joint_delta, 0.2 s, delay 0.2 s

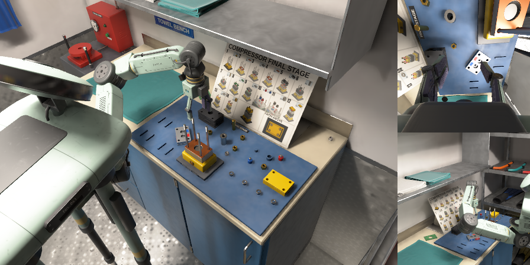R joints -40 110 62 111 -120 -107 28, 584 -141 149, -1 1 -100, -94 33 1, 72. Torso joints 618. Base. Camera -163 -631 912, 59 40 -70, 48 -87 -9

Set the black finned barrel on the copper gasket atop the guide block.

R527469582401591520597503 B500500500
